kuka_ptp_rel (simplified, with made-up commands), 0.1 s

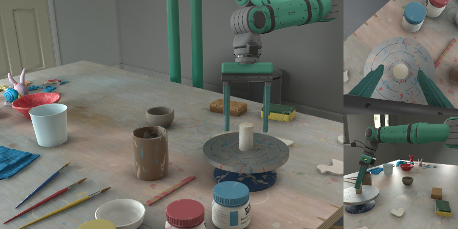R joints 6 88 90 77 105 74 -43, 647 -526 140, 26 -23 -94, -67 -75 0, 86. Camera 1469 -1235 581, -81 48 -35, 52 85 -4

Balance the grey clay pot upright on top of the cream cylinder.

PTP_REL {A1 -0.41, A2 0.73, A3 -0.45, A4 0.95, A5 -0.54, A6 0.71, A7 -0.39}
